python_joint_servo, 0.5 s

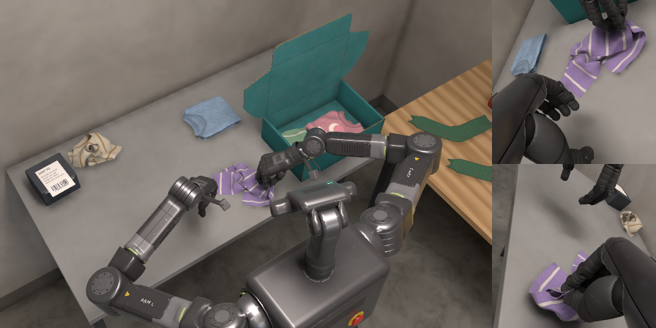R joints 72 68 -84 110 103 -38 -35, 438 -201 62, 7 16 -98, 43 89 17, 0, tips 13 40 123, 21 49 125, 3 49 125, -13 47 122, -28 49 109. L joints 70 30 -71 108 62 -67 19, 460 2 100, 0 0 -100, -59 81 0, 50, tips 15 -14 124, 21 -79 125, 4 -79 125, -13 -80 121, -28 -82 109. Torso joints 285. Base. Camera -349 486 1560, 48 -36 -80, -57 -82 3
right.servo_j([1.255, 1.182, -1.472, 1.922, 1.805, -0.658, -0.617])
right.gripper.move(0.000)
right.move_thumb(0.013, 0.040, 0.123)
right.move_index(0.021, 0.049, 0.125)
right.move_middle(0.003, 0.049, 0.125)
right.move_ring(-0.013, 0.047, 0.122)
right.move_little(-0.028, 0.049, 0.109)
left.servo_j([1.227, 0.531, -1.238, 1.876, 1.074, -1.172, 0.339])
left.gripper.move(0.050)
left.move_thumb(0.015, -0.014, 0.124)
left.move_index(0.021, -0.079, 0.125)
left.move_middle(0.004, -0.079, 0.125)
left.move_ring(-0.013, -0.080, 0.121)
left.move_little(-0.028, -0.082, 0.109)
torso.move(0.285)
base.move(0.000, 0.000, 0.000)

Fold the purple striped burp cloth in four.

right.servo_j([1.255, 1.185, -1.472, 1.925, 1.804, -0.657, -0.616])
right.move_thumb(0.021, 0.082, 0.097)
right.move_index(0.018, 0.023, 0.111)
right.move_middle(0.005, 0.037, 0.118)
right.move_ring(-0.013, 0.048, 0.122)
right.move_little(-0.028, 0.050, 0.109)
left.servo_j([1.228, 0.532, -1.238, 1.880, 1.073, -1.173, 0.341])
